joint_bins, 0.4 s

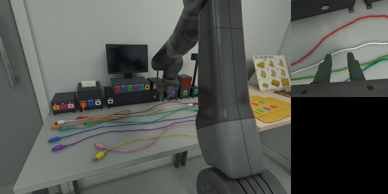R joints 4 34 84 -1 42 3, 624 -109 872, 34 -4 -94, -11 -99 0, 28. Torso joints 330. Base. Camera -60 241 1195, 87 -31 -39, -32 -95 3

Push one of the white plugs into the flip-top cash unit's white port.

133 133 126 101 130 199 64 128 128 128 128
